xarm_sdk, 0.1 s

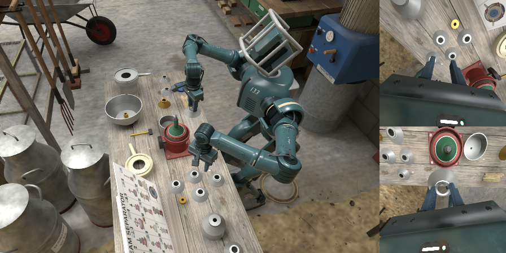R 405 14 1007, -1 -1 -100, 27 -96 1, 32. L 441 299 932, 1 0 -100, 64 -77 1, 36. Base. Camera 654 885 1854, -18 -65 -74, -97 25 1
right.set_servo_cartesian([405.2, 14.2, 1006.8, 179.3, 0.6, 15.4])
right.set_gripper_position(251)
left.set_servo_cartesian([440.9, 299.0, 932.4, 179.6, -0.4, 39.7])
left.set_gripper_position(281)
base.move(0.0, 0.0, 0.0)

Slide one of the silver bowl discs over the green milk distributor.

right.set_servo_cartesian([414.3, 12.7, 1006.8, 179.3, 0.6, 15.4])
right.set_gripper_position(179)
base.move(0.0, 0.2, 0.0)
